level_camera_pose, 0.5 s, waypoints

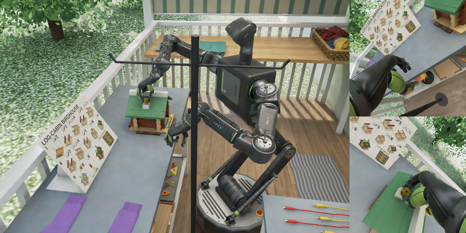R -177 742 1389, 1 100 -3, -99 2 11, 18, tips 14 31 124, 24 65 125, 6 62 124, -10 43 56, -22 42 51. L -11 811 1066, -1 100 -4, 99 1 -16, 37, tips 15 -21 124, 24 -73 125, 7 -73 125, -10 -40 66, -21 -39 60. Base. Camera 942, -1 53 85, 100 3 0
R456686597501600497401502511018t500500500i500500500m500500500r500500500l500500500 L497703517499600496599501484037t500500500i500500500m500500500r500500500l500500500 B500500500

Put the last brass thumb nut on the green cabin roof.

R456686597501600499463501593003t503517494i498488497m500494498l501499501 L497703516499600496599501484037r500500499
